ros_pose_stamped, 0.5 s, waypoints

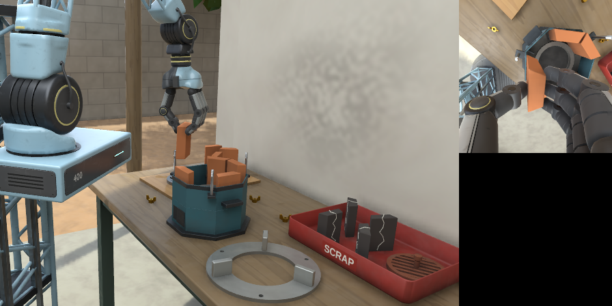R 286 361 298, 8 0 -100, 100 1 8, 20, tips 0 -22 175, 30 21 177, 0 21 178, -30 20 178. Base. Camera 679 -915 576, -19 95 -26, 98 21 5
pose: {position: {x: 0.2862, y: 0.3608, z: 0.2977}, orientation: {x: 0.705, y: 0.708, z: 0.027, w: 0.030}}
gripper: {position: 0.0198}
thumb: {thumb_x: 0.0000, thumb_y: -0.0223, thumb_z: 0.1747}
index: {index_x: 0.0303, index_y: 0.0207, index_z: 0.1774}
middle: {middle_x: 0.0000, middle_y: 0.0208, middle_z: 0.1779}
ring: {ring_x: -0.0303, ring_y: 0.0202, ring_z: 0.1777}
base: {forward: 0.0000, left: 0.0000, turn_left: 0.000}

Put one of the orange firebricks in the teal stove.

pose: {position: {x: 0.2855, y: 0.3573, z: 0.2383}, orientation: {x: 0.717, y: 0.696, z: 0.014, w: 0.035}}
gripper: {position: 0.0048}
thumb: {thumb_x: 0.0000, thumb_y: 0.0022, thumb_z: 0.1640}
index: {index_x: 0.0303, index_y: 0.0083, index_z: 0.1733}
middle: {middle_x: 0.0000, middle_y: 0.0053, middle_z: 0.1726}
ring: {ring_x: -0.0303, ring_y: 0.0069, ring_z: 0.1733}
